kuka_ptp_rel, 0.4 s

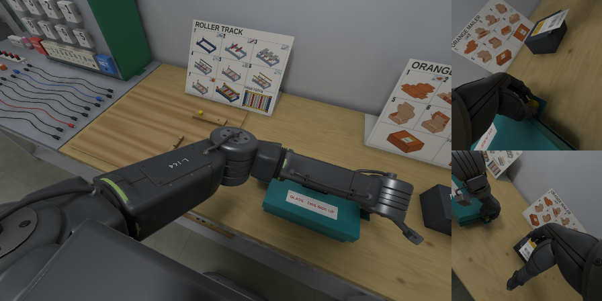R joints 46 122 -54 128 109 -37 -6, 356 -423 243, 0 0 -100, 97 25 0, 81, tips 13 -10 103, 18 89 104, 3 90 105, -11 90 102, -24 88 86. L joints 67 -13 -91 74 35 -69 65, 456 -240 68, 0 0 -100, -87 50 0, 15, tips 13 -25 105, 21 -53 106, 6 -53 106, -8 -34 52, -18 -33 47. Torso joints 722. Base. Head 23 52. Camera 122 26 585, 56 24 -79, 39 -92 0

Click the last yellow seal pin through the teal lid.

R: PTP_REL {A1 -0.09, A2 -0.02, A3 -0.04, A4 0.07, A5 -0.17, A6 0.13, A7 0.13}
L: PTP_REL {A1 4.98, A2 3.45, A3 2.75, A4 6.52, A5 4.48, A6 -4.28, A7 -0.18}
L: GRIP(35.9)
L: SET_thumb({thumb_x -0.2, thumb_y 10.8, thumb_z 0.1})
L: SET_index({index_x 0.0, index_y -10.2, index_z 0.1})
L: SET_middle({middle_x 0.0, middle_y -10.1, middle_z 0.1})
L: SET_ring({ring_x 0.1, ring_y 0.1, ring_z 1.1})
L: SET_little({little_x -0.9, little_y 0.1, little_z 0.8})
